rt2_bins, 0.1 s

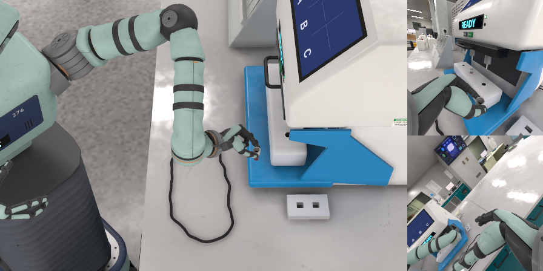R 421 -94 398, -13 98 -13, 94 8 -33, 81, tips 13 -10 103, 18 89 104, 3 90 105. L 564 404 151, 63 41 -65, 55 -84 1, 7, tips 13 -24 105, 13 -50 105, 5 -36 61. Camera 1123 -269 1364, -45 40 -80, 70 72 -3

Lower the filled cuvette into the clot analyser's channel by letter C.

0 128 128 128 128 128 128 0 128 128 128 128 128 128 128 128 128 120 143 128 128 128 128 243 128 128 128 128 128 128 128 128 128
